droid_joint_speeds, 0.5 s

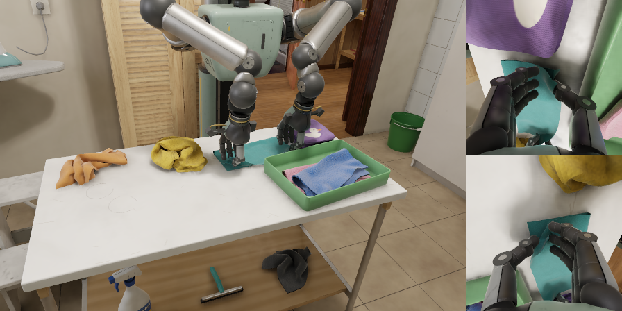R joints 118 29 -131 96 -68 32 -30, 513 -222 831, -21 0 -98, -98 0 21, 16, tips 0 -17 145, 23 16 147, 0 16 147, -23 16 147. L joints 115 0 -125 82 -60 44 -8, 502 -9 837, -26 -1 -96, 96 1 -26, 17, tips 0 18 145, 23 -17 147, 0 -16 146, -23 -16 146. Torso joints 604. Base. Camera 1327 -592 1374, -78 36 -51, 40 92 3

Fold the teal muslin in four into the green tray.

[0.01, -0.05, -0.01, -0.12, -0.03, 0.07, -0.07, 0.82, 0.000, -0.008, 0.000, 0.000, 0.009, 0.000, 0.000, 0.008, 0.000, 0.000, 0.008, 0.000, 0.06, 0.03, 0.03, 0.06, 0.01, -0.11, 0.03, 0.79, 0.000, 0.009, 0.000, 0.000, -0.006, 0.000, 0.000, -0.006, 0.000, 0.000, -0.008, 0.000, 0.000, 0.000, 0.000, 0.000]
